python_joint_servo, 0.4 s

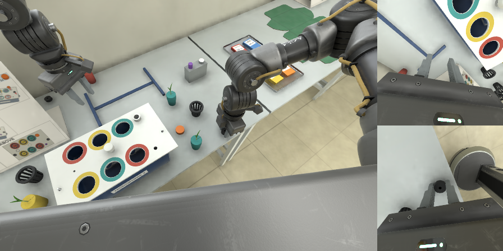R joints 90 26 -115 123 -68 -13 81, 396 -184 865, 0 0 -100, -97 -24 0, 26. L joints 113 38 -116 111 -73 13 -139, 499 280 1021, 0 0 -100, -87 50 0, 38. Torso joints 765. Base. Camera 116 -8 1443, 49 -6 -87, -12 -99 0
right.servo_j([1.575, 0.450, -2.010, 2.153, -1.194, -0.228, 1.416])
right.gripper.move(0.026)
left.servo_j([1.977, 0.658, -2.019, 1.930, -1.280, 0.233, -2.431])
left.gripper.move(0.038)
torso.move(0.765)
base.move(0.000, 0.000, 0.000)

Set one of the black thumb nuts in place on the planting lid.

right.servo_j([1.622, 0.456, -1.993, 2.189, -1.211, -0.184, 1.421])
right.gripper.move(0.000)
left.servo_j([1.995, 0.598, -2.097, 1.844, -1.254, 0.249, -2.161])
left.gripper.move(0.045)
torso.move(0.766)
